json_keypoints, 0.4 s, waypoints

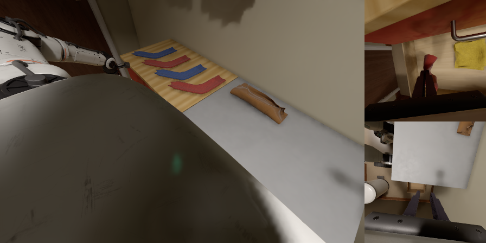R 452 -283 912, 14 0 -99, 99 -1 14, 34. L 216 799 636, 5 36 -93, 1 -93 -36, 4. Base. Head 50 55. Camera 116 55 1177, 37 44 -82, 77 -64 0
{"right": {"points": [435.9, -283.4, 1030.9, 425.5, -283.2, 908.4, 479.2, -283.8, 915.8]}, "left": {"points": [210.6, 756.8, 748.4, 216.5, 788.2, 632.2, 216.2, 810.7, 640.7]}, "base": [0.0, 0.0, 0.000], "head": [0.872, 0.961]}

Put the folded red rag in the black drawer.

{"right": {"points": [435.9, -283.4, 1030.8, 425.5, -283.2, 908.3, 479.2, -283.8, 915.7]}, "left": {"points": [224.3, 790.5, 692.3, 234.6, 823.9, 576.8, 233.9, 847.5, 586.4]}, "head": [0.870, 0.961]}
